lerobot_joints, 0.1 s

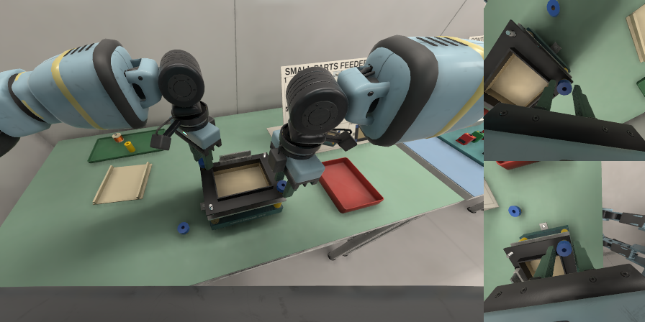R joints 134 31 -102 120 103 -81 160, 396 -97 1009, 1 1 -100, -96 -27 -1, 36. L joints 122 29 -90 104 96 -92 -147, 470 100 1010, 1 0 -100, 67 75 1, 34. Torso joints 430. Base. Head 0 49. Camera 179 0 1337, 66 0 -75, 0 -100 0
{"right_j1.pos": 133.5, "right_j2.pos": 31.3, "right_j3.pos": -101.5, "right_j4.pos": 119.6, "right_j5.pos": 103.5, "right_j6.pos": -80.5, "right_j7.pos": 159.9, "right_grip.pos": 32, "left_j1.pos": 121.7, "left_j2.pos": 29.3, "left_j3.pos": -90.2, "left_j4.pos": 104.2, "left_j5.pos": 96.5, "left_j6.pos": -91.7, "left_j7.pos": -146.7, "left_grip.pos": 31, "t1.pos": 430.1, "forward.pos": 0.0, "left.pos": 0.0, "turn_left.pos": 0.0, "pan.pos": -0.1, "tilt.pos": 48.6}

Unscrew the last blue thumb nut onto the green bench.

{"right_j1.pos": 133.8, "right_j2.pos": 31.0, "right_j3.pos": -101.7, "right_j4.pos": 119.5, "right_j5.pos": 103.6, "right_j6.pos": -80.6, "right_j7.pos": 165.1, "right_grip.pos": 28, "left_j1.pos": 121.4, "left_j2.pos": 29.2, "left_j3.pos": -89.7, "left_j4.pos": 104.2, "left_j5.pos": 96.2, "left_j6.pos": -92.0, "left_j7.pos": -151.7, "left_grip.pos": 28, "t1.pos": 430.1, "forward.pos": 0.1, "left.pos": -0.2, "turn_left.pos": 0.0, "pan.pos": -0.1, "tilt.pos": 48.6}
